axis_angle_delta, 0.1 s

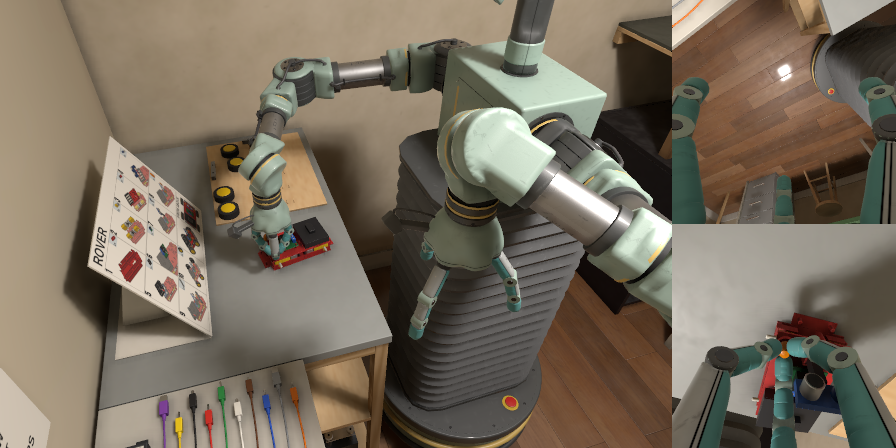R 527 -52 51, 0 -1 -100, -10 -100 1, 7, tips 0 -11 146, 11 6 146, -10 5 146. L 333 370 313, 0 0 -100, 0 -100 0, 142, tips 0 82 147, 71 -41 147, -71 -41 147. Base. Camera 596 734 825, -20 -72 -67, -96 28 -2

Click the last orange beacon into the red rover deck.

right position: 0.0 0.0 0.0; gripper: 0.0; thumb: 0.0 0.6 -0.2; index: -0.9 -0.5 -0.5; middle: 0.7 -0.3 -0.4
left position: 0.0 0.0 0.0; rotation: -0.16 0.99 0.04 0.1
base: 0.0 0.0 0.0
